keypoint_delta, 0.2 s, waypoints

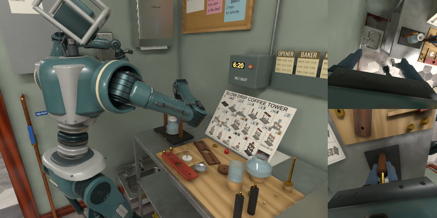R 87 439 1035, 0 100 -1, -85 0 -53, 24. L -237 218 1282, 29 95 8, 50 -8 -86, 110. Base. Camera 566, -1 33 94, 100 2 0

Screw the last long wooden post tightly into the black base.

R499500500493500489507500510 L500500500 B500500500
